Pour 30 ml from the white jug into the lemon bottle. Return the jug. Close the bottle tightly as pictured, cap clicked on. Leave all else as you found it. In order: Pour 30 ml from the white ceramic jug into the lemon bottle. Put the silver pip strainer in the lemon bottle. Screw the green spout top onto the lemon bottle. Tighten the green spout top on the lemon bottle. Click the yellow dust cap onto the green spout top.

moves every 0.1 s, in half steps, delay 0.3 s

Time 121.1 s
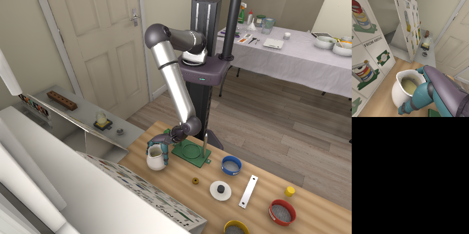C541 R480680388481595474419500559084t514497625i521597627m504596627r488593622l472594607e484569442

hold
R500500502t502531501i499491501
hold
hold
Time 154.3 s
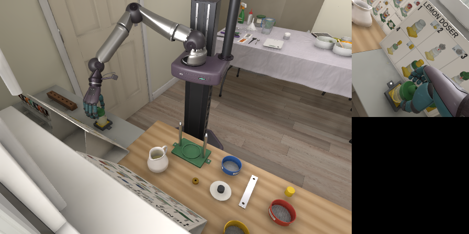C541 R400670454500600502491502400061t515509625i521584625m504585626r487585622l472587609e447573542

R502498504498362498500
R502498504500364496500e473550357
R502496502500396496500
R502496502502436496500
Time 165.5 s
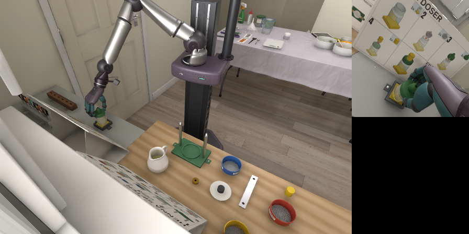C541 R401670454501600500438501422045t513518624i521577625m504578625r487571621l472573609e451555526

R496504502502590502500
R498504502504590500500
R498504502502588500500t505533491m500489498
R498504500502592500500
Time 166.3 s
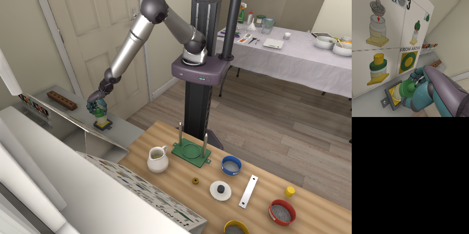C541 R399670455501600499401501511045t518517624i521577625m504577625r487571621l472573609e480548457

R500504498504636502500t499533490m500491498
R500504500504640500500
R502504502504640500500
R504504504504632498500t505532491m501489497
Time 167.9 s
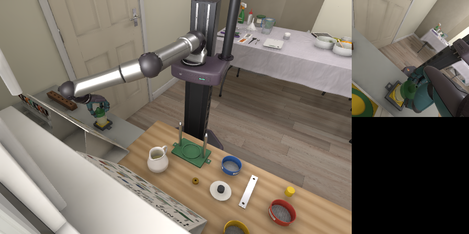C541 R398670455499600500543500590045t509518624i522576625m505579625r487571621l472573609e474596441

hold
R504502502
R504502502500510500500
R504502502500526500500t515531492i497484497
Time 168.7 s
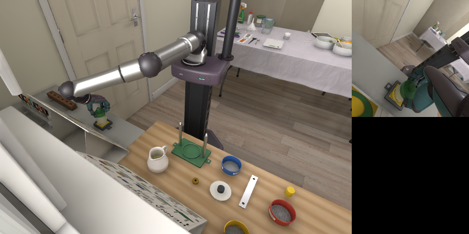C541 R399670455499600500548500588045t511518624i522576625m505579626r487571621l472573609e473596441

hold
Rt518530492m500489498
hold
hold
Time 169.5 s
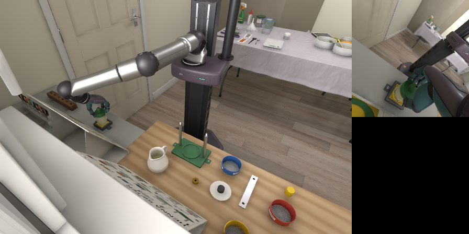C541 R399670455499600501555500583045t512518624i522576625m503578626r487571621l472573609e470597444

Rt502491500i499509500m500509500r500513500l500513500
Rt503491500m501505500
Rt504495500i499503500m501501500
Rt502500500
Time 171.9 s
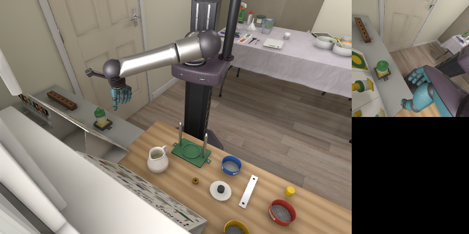C541 R433643437483597485504516599052t515513625i521581626m504580626r487581621l472582609e529570430

R627474442492450512500
R629474442492450512500
R629476442492450510500e620484590
R629476442494450510500
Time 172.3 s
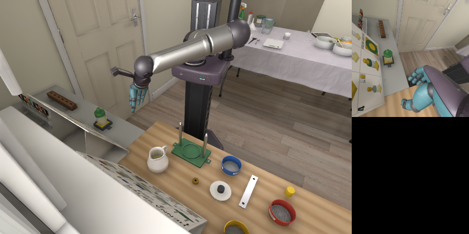C541 R455638426480594473473521594052t515513625i521581626m504580626r487581621l472582609e555564438

R631478440494450508500
R631478440494450508500
R631480440494450508500
R631484442496450508500
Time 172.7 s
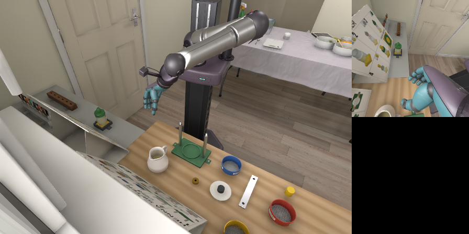C541 R473634417483592465450522584052t515513625i521581626m504580626r487581621l472582609e575561452

R631488442498450508500
R631492442500448508500
R631496442500448508500e545512569
R631502442502448508500
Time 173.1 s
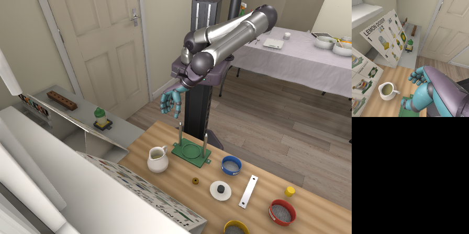C541 R497631406490590458426521564052t515513625i521581626m504580626r487581621l472582609e588560467

R631508444504450508500
R631512444506450510500
R631514444506450510500
R633516442506450510500
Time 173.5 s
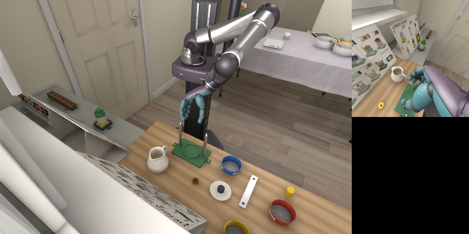C541 R518631396497590457410517541052t515513625i521581626m504580626r487581621l472582609e595561479

R631516444508450508500
R631520444508450508500
R625522446508450508500e512524504
R621526446508450510500
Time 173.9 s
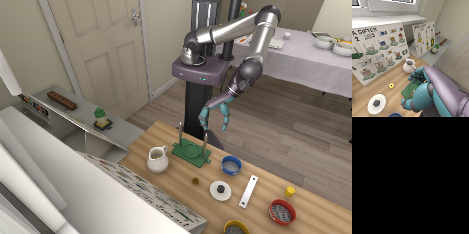C541 R540633387503592461402510515052t515513625i521581626m504580626r487581621l472582609e599564485

R615532450510450510500
R609538452510450510500
R603544454510450510500
R597548456510450510500
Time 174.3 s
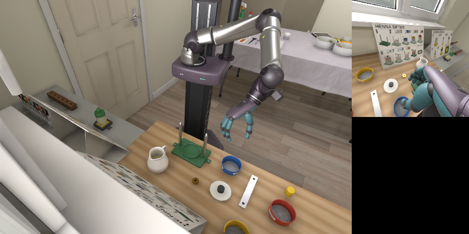C541 R560637378508594467401505488052t515513625i521581626m504580626r487581621l472582609e601567486

R593552456510450510500
R589554458512452510500
R585558460512452510500
R583562462512452510500
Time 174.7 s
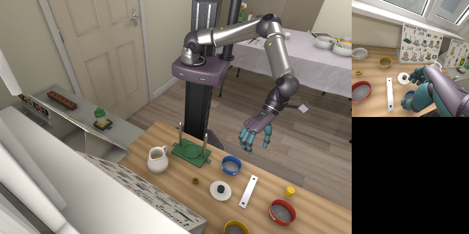C541 R575643372510596474406501465052t515513625i521581626m504580626r487581621l472582609e602571483

R581564462512452512500
R581562462512450512500e491550454
R581562462512450512500e489556452
R581562462512452510500
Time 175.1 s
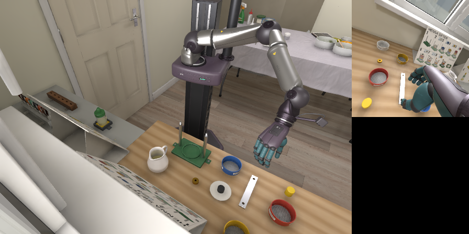C541 R589653365510598484419498442052t515513625i521581626m504580626r487581621l472582609e601576477

R583564464512452510500
R577562463512454510500
R567554469510460510500
R552540477506468506500
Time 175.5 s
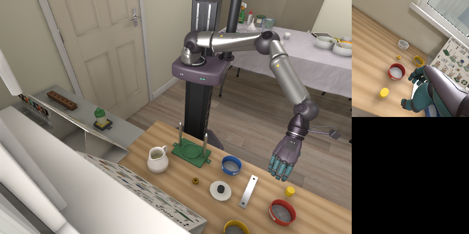C541 R603664358505600494440498420052t515513625i521581626m504580626r487581621l472582609e599584469

R532524487504480504500
R516510494
hold
hold
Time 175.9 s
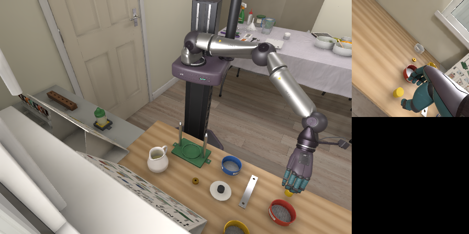C541 R614673353500600500459500409052t515513625i521581626m504580626r487581621l472582609e595593461

hold
hold
hold
hold
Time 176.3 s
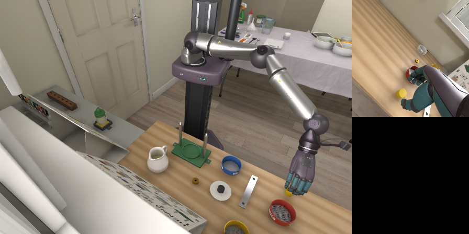C541 R615674353500600501461501408052t515513625i521581626m504580626r487581621l472582609e593595459

R496496504
hold
hold
hold
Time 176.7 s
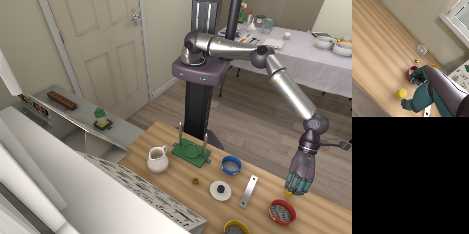C541 R615674353500600501461501408052t515513625i521581626m504580626r487581621l472582609e593595459

R496512506t500502500i500498500m500497500r500498500l500498500
R494530508498498500500t500505500i500495500m500495500r500495500l500496500
R492548510i500495500l500496500
R494558508i500498500m500499500l500497500
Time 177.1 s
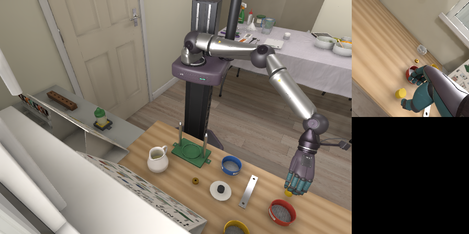C541 R615674353500600501461501408052t515513625i521581626m504580626r487581621l472582609e594595459

R496554506t500511498i500494499m500496499
R498544504t500503499i500497499m500498499
R498528504t500499500i501500500m500499500
R498514502i500502501m500501501
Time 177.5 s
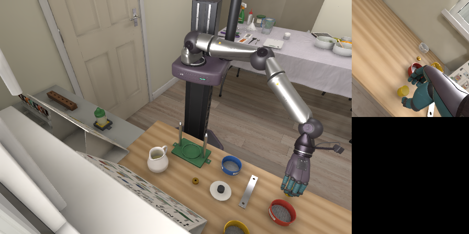C541 R614681354500600500462500407043t515518625i521576626m504576625r487576621l472578609e594598459

hold
Rm500501500
hold
hold
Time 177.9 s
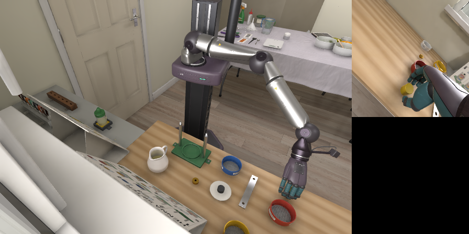C541 R614686354500600500462500407040t515519624i521575626m504574626r487576621l472578609e593602459

Rt500505500i500493500m500495500r500495500l500495500
hold
Rt500505500i500493499m500495500r500495500l500495500
Rt500504500i500493499m500495500r500495500l500495500
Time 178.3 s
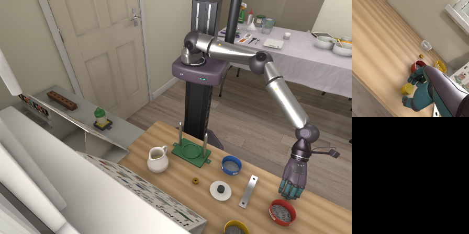C541 R614686354500600500462500407040t515519624i521574626m504575625r487576621l472577609e593602458

Rt500504500i500494500m500495500r500495500l500495500
Rt500499500i501500500m500495500r500495500l500495500
R500498504t500499500i500501500m500495500r500495500l500494500
Rm500495500r500495500l500494500
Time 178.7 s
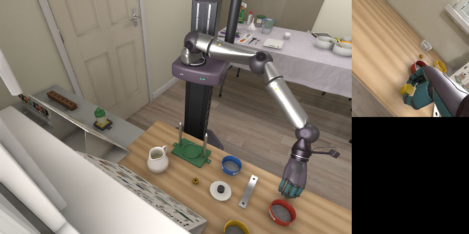C541 R614686354500600500462500407027t515525625i521565625m504568625r487569621l472570609e593602458

Rm500495500r500495500l500494500
Rt500505499i500497499m500499499r500496500
Rt500511498i500495499
hold
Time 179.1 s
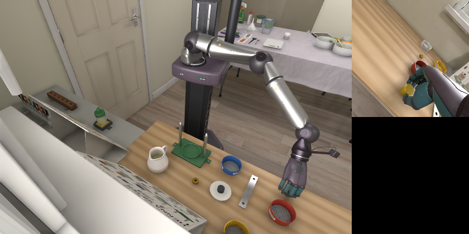C541 R614686354500600500462500407026t515523625i521566626m504562626r487562621l472563609e593602458

R498484502i500496499m500498499
R498464502t501509498i500494498m500496499
R496432504t501511497i499493498m501495498
R492402506498502498500
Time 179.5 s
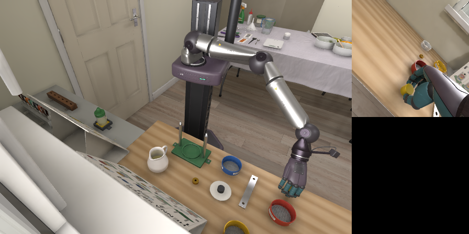C541 R614686354500600500462500407023t515526624i521565626m504564625r487559621l472560609e593602459

R476382514496506496500t501512497i499492498m500495498r500498500l501499500
R451380527492512496500i500492498m500495499e523404552
R423388539488516494500e525400568
R405400550482520492500
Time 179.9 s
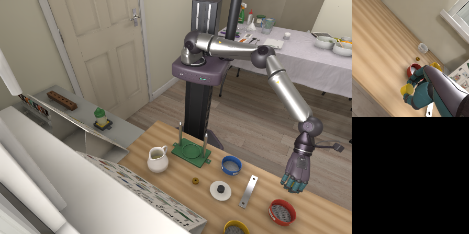C541 R613676354500600499462500408022t515526624i521565625m504563625r487559621l472560609e594596460

R393406556480524490500
R387410558480526490500t502513497i499491498
R385414558480526490500i499492498
R383416558480526490500t502514497i499491498m500495498
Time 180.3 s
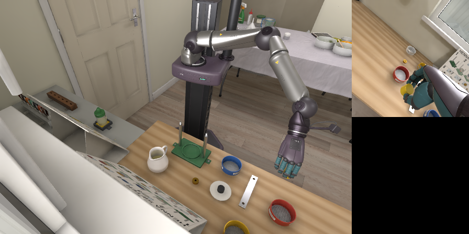C541 R602659359504600492454495412022t515526624i521565625m504562626r487557621l473559609e598580470

R381422560480526492500t502516496i500490497m500494498
R379428560482528492500t501514497m501495498
R377436562484530494500t501516496
R373444562486530494500i499489497m501494498
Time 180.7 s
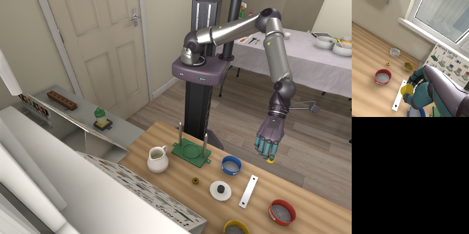C541 R584645367508598480441489420022t515527624i521565626m504562626r487557621l473559609e599565482

R369452562486530496500i499490497
R367462562488530498500
R365470561490530498500
R365474561490530498500
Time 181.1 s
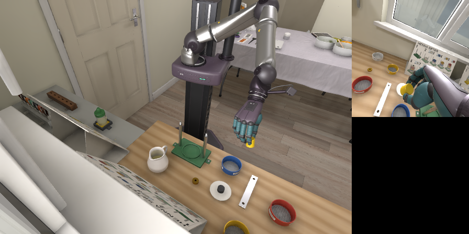C541 R565635376508595470429485431022t515526624i521564626m504562626r487557621l473559609e597556491

R363478561490532498500t501512497i499492498m500496498
R363478561492532500500
R365480561492532500500
R365482563494532500500
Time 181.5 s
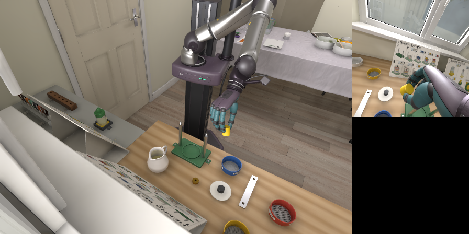C541 R544630385504593463418482445022t515526624i521564626m504562626r487557621l473559609e595551495

R365488563494532500500
R363490563498532500500
R363496561500530500500
R363500563502530500500
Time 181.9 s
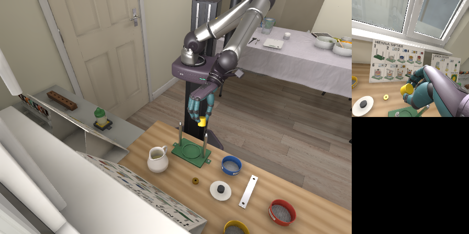C541 R522626395498591459410481461022t515526624i521565626m504562625r487557621l473559609e592548495

R363506563506530498500
R365508563508530498500
R365512563510532498500t501514496i500490497m500495498
R367514566510532498500t501516496
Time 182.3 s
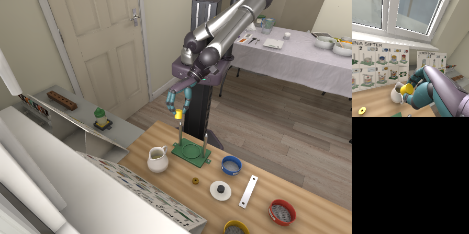C541 R500626404492591460405481476022t515526624i521565626m504562625r487557621l473559609e587544489

R367516566512530498500t501514497
R367516566512530498500t501511497i499492497
R365518565512530498500
R365520565512530496500m501496498
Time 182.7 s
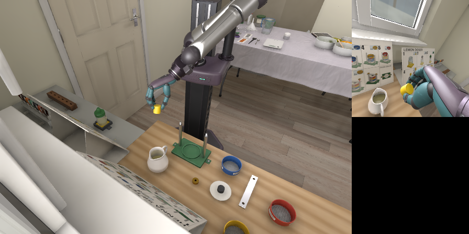C541 R479628415487593467402483492022t515527624i522564626m504562625r487557621l473559609e578540478

R365520563512530494500t501514497i499492498
R367524566512530492500t501512497
R367526566512532490500t501514497
R369530568512532490500t501515496i500490497m500495498
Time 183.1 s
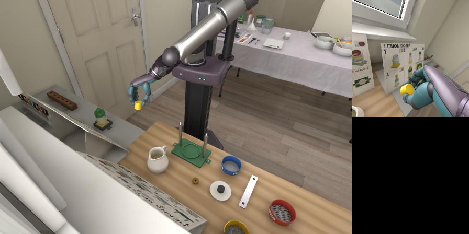C541 R457631425484596475401485507022t515526624i521564625m504562625r487557621l473559609e565539465

R369532568512532488500t501517496i500489497
R369536568512530486500
R369538568512530484500m500494498
R369540568512532482500
